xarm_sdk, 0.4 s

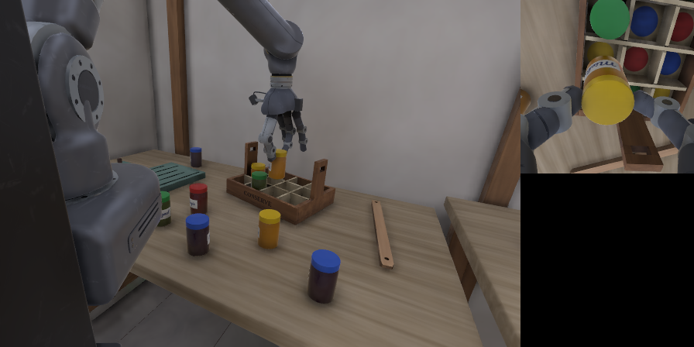R 493 -332 183, 5 -4 -100, 75 -66 7, 43, tips 0 -34 175, 30 94 176, 0 32 177, -30 95 176. Base. Camera -227 -222 364, 94 -8 -33, -7 -100 5
arm.set_servo_cartesian([492.7, -331.6, 183.3, 176.1, -0.1, 48.4])
arm.set_gripper_position(241)
arm.move_thumb(0.0, -34.0, 175.4)
arm.move_index(30.3, 94.2, 176.3)
arm.move_middle(0.0, 32.4, 177.4)
arm.move_ring(-30.3, 94.5, 175.8)
base.move(0.0, 0.0, 0.0)

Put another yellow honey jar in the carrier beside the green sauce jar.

arm.set_servo_cartesian([490.9, -329.8, 126.6, 176.2, -0.1, 48.4])
arm.set_gripper_position(158)
arm.move_thumb(0.0, -9.3, 167.5)
arm.move_index(30.3, 94.9, 175.6)
arm.move_middle(0.0, -5.5, 162.5)
arm.move_ring(-30.3, 94.6, 175.7)
